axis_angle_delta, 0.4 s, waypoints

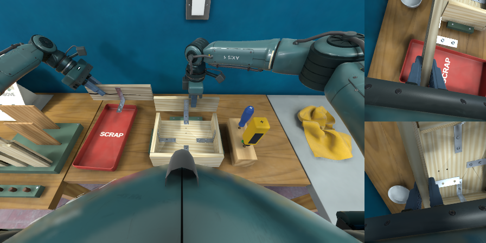R 531 -46 924, 0 0 -100, -100 1 0, 15. L 571 327 952, 0 -57 -82, -100 2 -1, 15. Base. Head 0 52. Camera 105 0 1344, 62 0 -79, 0 -100 0

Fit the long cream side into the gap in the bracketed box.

right position: 0.0 0.0 -5.0; rotation: 0.99 -0.04 -0.13 0.5; gripper: 0.0
left position: 0.0 0.0 0.1; rotation: -1.00 -0.01 -0.01 0.3; gripper: 0.0
base: 0.0 0.0 0.0
